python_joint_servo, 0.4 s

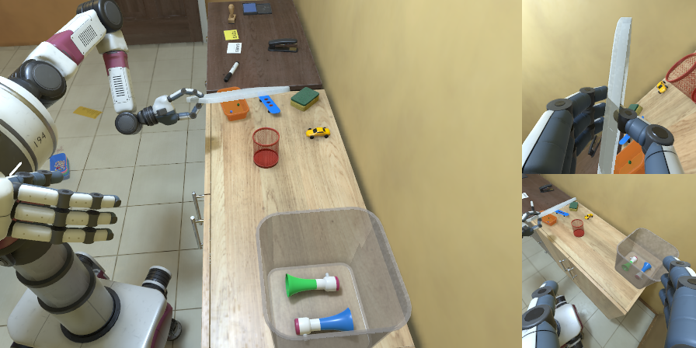R joints 170 57 50 129 -47 -41 84, 398 -110 515, 47 64 -61, 87 -47 17, 126, tips 0 -75 145, 23 74 147, 0 74 147, -23 74 147. L joints 35 98 74 134 -64 101 -11, 327 531 209, 86 48 18, 39 -38 -84, 0, tips 0 9 145, 23 -8 146, 0 -8 146, -23 -7 147. Torso joints 337. Camera 711 -366 903, -14 66 -74, 98 20 -1
right.servo_j([2.959, 0.995, 0.873, 2.244, -0.828, -0.724, 1.466])
right.gripper.move(0.126)
right.move_thumb(0.000, -0.075, 0.145)
right.move_index(0.023, 0.074, 0.147)
right.move_middle(0.000, 0.074, 0.147)
right.move_ring(-0.023, 0.074, 0.147)
left.servo_j([0.612, 1.703, 1.287, 2.345, -1.124, 1.755, -0.186])
left.gripper.move(0.000)
left.move_thumb(0.000, 0.009, 0.145)
left.move_index(0.023, -0.008, 0.146)
left.move_middle(0.000, -0.008, 0.146)
left.move_ring(-0.023, -0.007, 0.147)
torso.move(0.337)

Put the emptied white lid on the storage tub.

left.servo_j([0.677, 1.580, 1.317, 2.400, -1.139, 1.766, -0.441])
left.move_thumb(0.000, -0.014, 0.134)
left.move_index(0.023, 0.014, 0.133)
left.move_middle(0.000, 0.011, 0.136)
left.move_ring(-0.023, 0.013, 0.136)
